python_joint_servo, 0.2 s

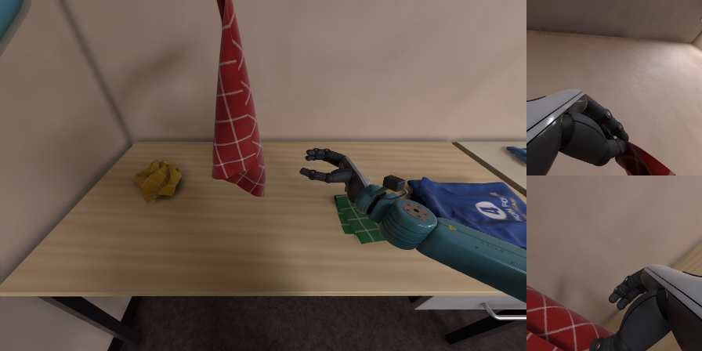R joints 50 56 -59 121 -21 -25 173, 549 -110 1059, 35 94 0, 94 -35 0, 55, tips 15 12 124, 21 82 125, 4 82 125. L joints 105 35 -54 83 98 -39 -5, 602 65 1378, 48 -66 -57, -34 47 -82, 0, tips 15 -43 123, 24 -51 125, 5 -51 124. Torso joints 278. Base. Head 0 40. Camera 165 0 1342, 77 0 -64, 0 -100 0
right.servo_j([0.876, 0.976, -1.033, 2.112, -0.359, -0.428, 3.017])
right.gripper.move(0.055)
right.move_thumb(0.015, 0.012, 0.124)
right.move_index(0.021, 0.082, 0.125)
right.move_middle(0.004, 0.082, 0.125)
left.servo_j([1.841, 0.618, -0.942, 1.455, 1.711, -0.673, -0.085])
left.gripper.move(0.000)
left.move_thumb(0.015, -0.043, 0.123)
left.move_index(0.024, -0.051, 0.125)
left.move_middle(0.005, -0.051, 0.124)
torso.move(0.278)
base.move(0.000, 0.000, 0.000)
head.move(-0.001, 0.698)

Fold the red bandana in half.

right.servo_j([0.876, 0.977, -1.032, 2.111, -0.360, -0.427, 3.018])
right.move_index(0.021, 0.081, 0.125)
left.servo_j([1.801, 0.546, -0.847, 1.327, 1.894, -0.777, -0.331])
left.move_thumb(0.018, -0.066, 0.112)
left.move_index(0.020, -0.037, 0.118)
left.move_middle(0.005, -0.045, 0.121)
